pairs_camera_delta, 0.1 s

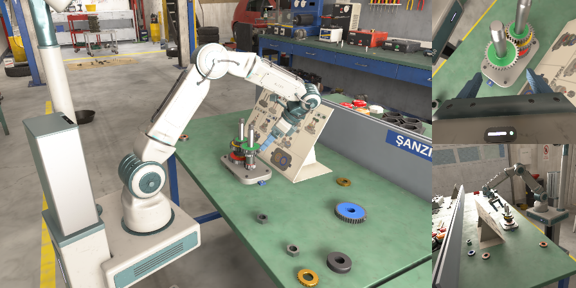R 188 -9 1167, -51 65 57, 41 -40 82, 89. Base. Camera 644, -2 -90 -43

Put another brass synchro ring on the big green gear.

position x=+46 y=-4 z=-31 rotation rx=+1.2 ry=+6.9 rz=+4.4 | base forward=+0 left=+0 turn_left=+0.0
